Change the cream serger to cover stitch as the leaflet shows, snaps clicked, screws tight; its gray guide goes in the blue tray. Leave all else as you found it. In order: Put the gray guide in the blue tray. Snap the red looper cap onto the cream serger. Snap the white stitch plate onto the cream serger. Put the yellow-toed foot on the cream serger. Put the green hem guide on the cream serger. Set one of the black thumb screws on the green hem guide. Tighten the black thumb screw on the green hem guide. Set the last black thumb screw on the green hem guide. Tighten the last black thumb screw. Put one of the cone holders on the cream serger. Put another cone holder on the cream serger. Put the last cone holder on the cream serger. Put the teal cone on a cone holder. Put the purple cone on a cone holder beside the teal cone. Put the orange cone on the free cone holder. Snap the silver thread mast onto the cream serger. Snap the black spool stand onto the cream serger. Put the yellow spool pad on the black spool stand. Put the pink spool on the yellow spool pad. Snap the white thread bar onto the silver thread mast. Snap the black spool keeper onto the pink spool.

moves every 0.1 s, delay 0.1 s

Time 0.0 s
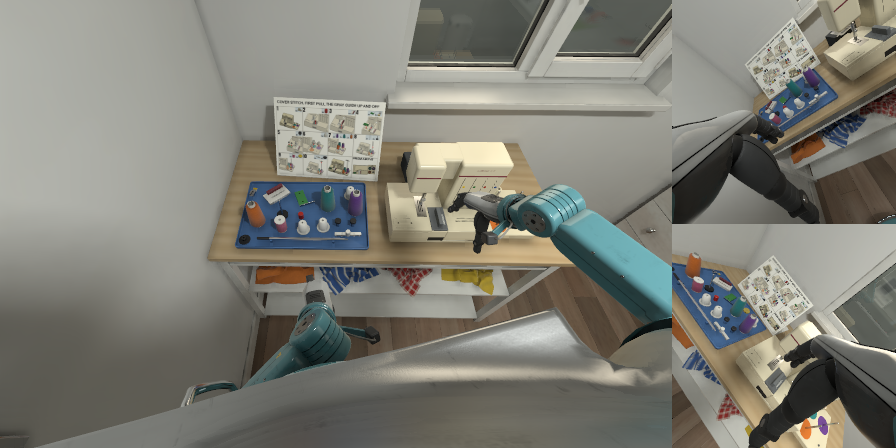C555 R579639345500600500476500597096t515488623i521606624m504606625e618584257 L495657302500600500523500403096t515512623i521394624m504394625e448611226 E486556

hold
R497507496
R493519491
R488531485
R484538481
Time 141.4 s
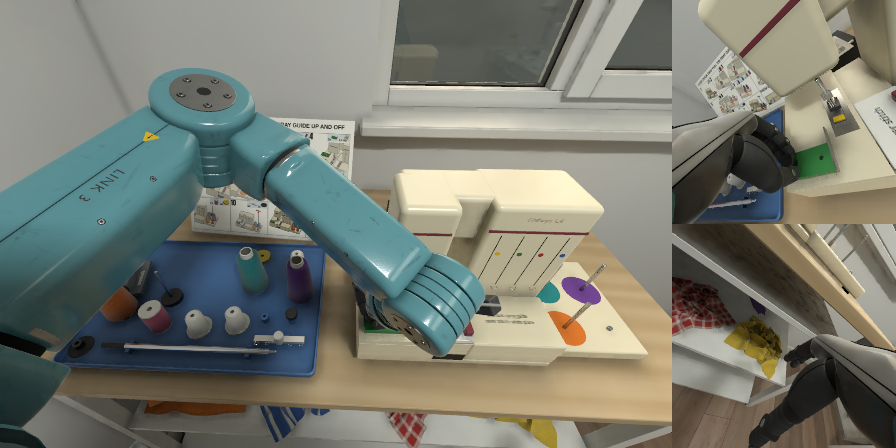C542 R611662257500600500537500593096t515488623i521606624m504606625e591594165 L518603313500600500518500402015t516467624i524438625m506438625e464527324 E522542

L500500501500552500500
L500499501500552500500t502479492i498510496m500510496e449489503
L500500501500553500500t501480493i498510497m500509496
L500500501500553499500t501481493i498509497e453488495
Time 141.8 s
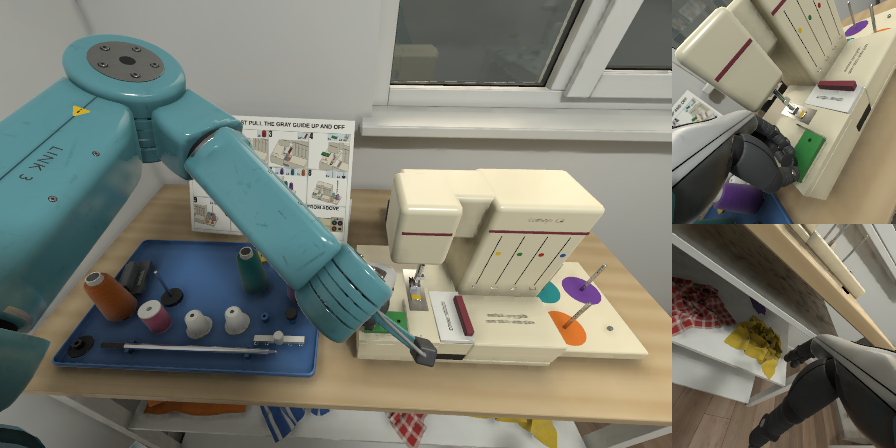C542 R611662256500600500537500593096t515488623i521606624m504606625e591594165 L518603313499600500453499412014t516468624i524439625m506438625e450523326 E522542

L500500501499551499500t501482494m500508497
L500500500499548500500i499509497
L500500500499545500500t501485495i499508498m500507498e506464488
L501499501499531499500t501493498i500503499m500503499
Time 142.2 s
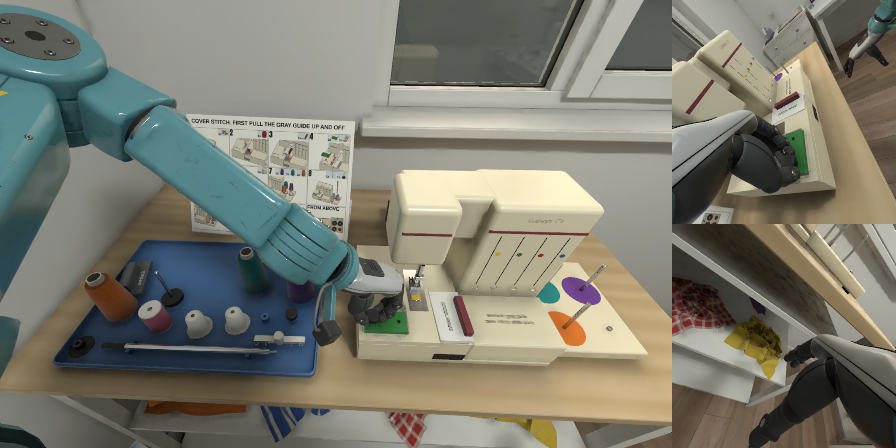C542 R611662257500600500537500593096t515488623i521606624m504606625e591594165 L518603313499600500405499468015t515468624i523438625m506438625e435517323 E522542

L501499501500513499500t501500500i499500500m500501500e509486495
L501500499500493500500t500501500i499499500m500499500
L500500499500475500500t500501500i499498500m500498500
L500500500500465500500i500498500m500498500
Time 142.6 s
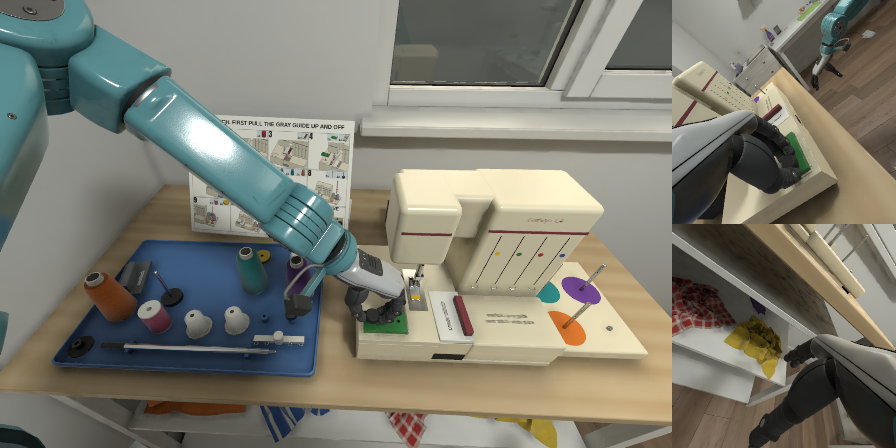C542 R611662256500600500537500593096t515488623i521606624m504606625e591594165 L518603313499600500401499486018t515470624i523437625m506437625e434516323 E522542

L500500501500457500500t500501500i500498500
L501500501500451500500m500500499e525518508
L501500500501448500500m500500499
L501499499501447500500e550509504
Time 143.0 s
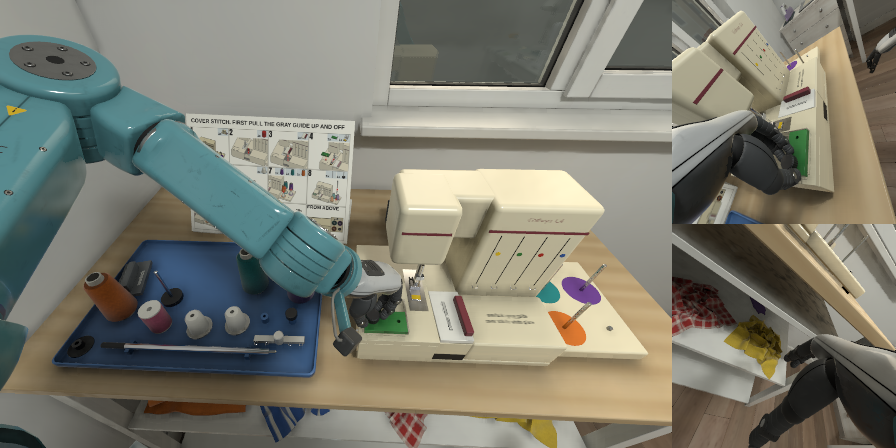C542 R611662257500600500537500593096t515488623i521606624m504606625e591594165 L518603313499600499423499436021t515471624i523435625m506435625e438524325 E522542

L501500500501447500500i500501500e554508500
L501500500501447500500e554505495
L501500500501447501500i501500500
L501499500500447501500t500499500i501501500m500500501e539513493
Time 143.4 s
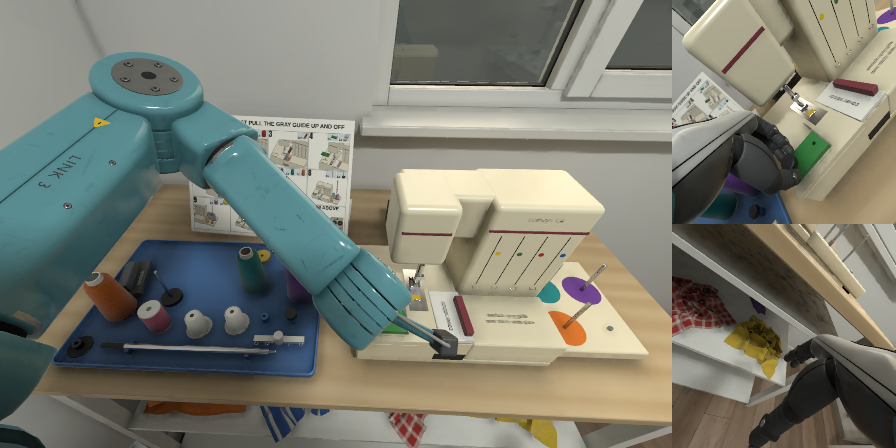C542 R611662257500600500537500593096t515488623i521606624m504606625e591594165 L518603313501600499499499400021t515471624i523436625m506435624e463529325 E522542

L500500500500447501500t500496500i501504500m500503501e534511492
L501500500500449501500i500504500e529506491
L501500499501465501500t500497500i500501500m500501500
L500500499501487500500t502486496i499505498m500506497
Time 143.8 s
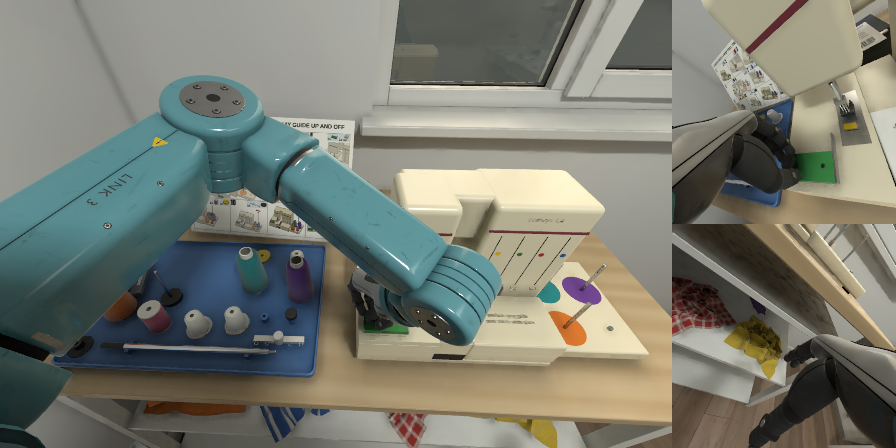C542 R611662256500600500537500593096t515488623i521606624m504606625e591594165 L518603313500600499562499421018t515470624i524438625m506436626e473532322 E522542

L499500499500515500500t503479492i498509496m499511494
L500500500500538500500t502482494i498509497m499509496
L500500500500550500500t501481494i498511497m499511496
L499499501500552500500t501479492i498512496m500511496e468482507
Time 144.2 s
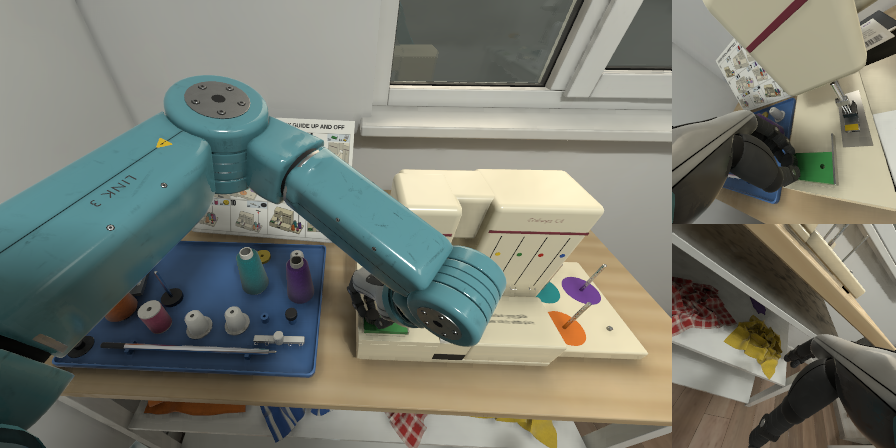C542 R611662257500600500537500593096t515488623i521606624m504606625e591594165 L518603313500600500542500409014t516467624i524438625m506437625e469529324 E522542

L499500501500552500500
L500500500500552500500t501480493i498510497m500509496
L500500501499553499500t501482493i498509497e450488503
L499500501499553499500t501483494i499508497m500508497
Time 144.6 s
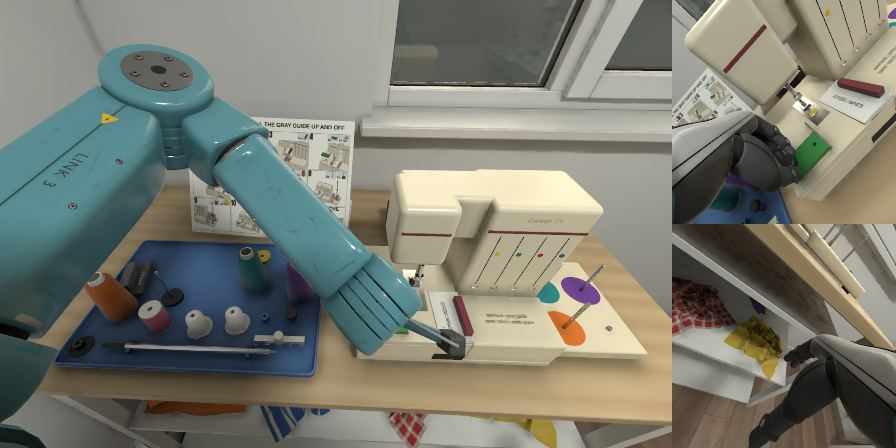C542 R611662257500600500537500593096t515488623i521606624m504606625e591594165 L518603313500600500467500406014t515468624i524439625m506438625e452523326 E522542

L499500501500552500500t501484494m500507497
L500500501500552500500t500484495i499508498e460489495
L500500501499549500500e478478491
L500500500499546499500
